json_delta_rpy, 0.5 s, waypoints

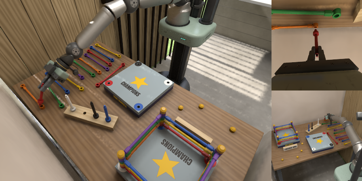R 947 -135 114, 89 -6 -45, 3 100 -7, 10. Base. Camera 1035 531 654, -49 -46 -74, -67 74 -2

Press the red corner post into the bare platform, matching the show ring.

{"arm": {"position": {"x": -2.2, "y": -0.1, "z": -12.9}, "rotation": {"roll": 0.1, "pitch": 0.8, "yaw": 0.0}, "grip": 0.00}, "base": {"forward": 0.0, "left": 0.2, "turn_left": 0.0}}
